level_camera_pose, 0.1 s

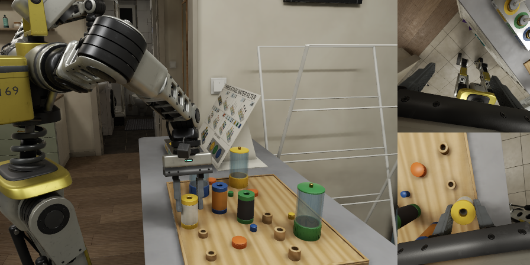R -22 352 679, 6 96 -26, -98 0 -22, 40. L -380 53 1236, 0 100 0, 71 0 -70, 110. Base. Camera 414, 0 25 97, 100 0 0
R494588420506596474402500478040 L405513559500600500571500430110 B500500500

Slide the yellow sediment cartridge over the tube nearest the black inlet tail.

R495581420506596474403500478034
